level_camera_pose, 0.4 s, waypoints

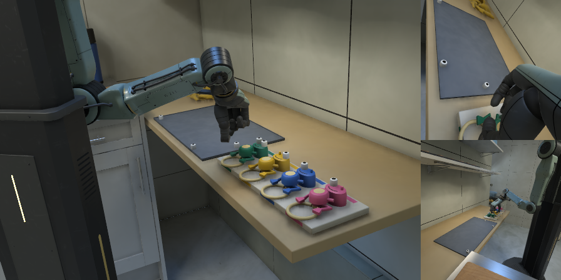R 22 414 1078, 1 100 0, 30 0 95, 12, tips 22 34 128, 24 79 131, 8 52 90, -14 49 80. Base. Camera 493, -3 36 93, 100 8 0
R506604520501600500530500595012t500500500i500500500m500500500r500500500 B500500500

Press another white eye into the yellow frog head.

R483606547500600499487501599012t500499500i500500499
